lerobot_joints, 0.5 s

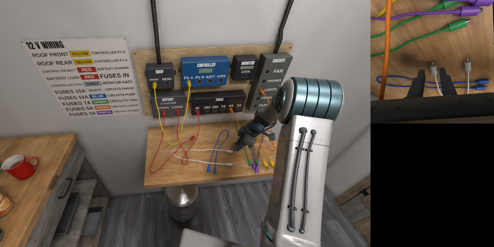R joints -1 41 -4 99 29 44 66, 594 51 917, 1 30 -95, -100 0 -1, 27. Torso joints 560. Base. Head 15 43. Camera 4 171 1577, 71 18 -68, 25 -97 0
{"j1.pos": -1.0, "j2.pos": 41.0, "j3.pos": -3.7, "j4.pos": 98.9, "j5.pos": 29.3, "j6.pos": 44.2, "j7.pos": 66.4, "grip.pos": 25, "t1.pos": 560.4, "forward.pos": 0.0, "left.pos": 0.0, "turn_left.pos": 0.0, "pan.pos": 14.5, "tilt.pos": 43.0}

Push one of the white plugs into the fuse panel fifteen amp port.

{"j1.pos": -0.5, "j2.pos": 44.7, "j3.pos": -0.6, "j4.pos": 98.4, "j5.pos": 30.8, "j6.pos": 42.0, "j7.pos": 62.3, "grip.pos": 23, "t1.pos": 560.4, "forward.pos": 0.1, "left.pos": 0.0, "turn_left.pos": 0.0, "pan.pos": 14.5, "tilt.pos": 43.0}
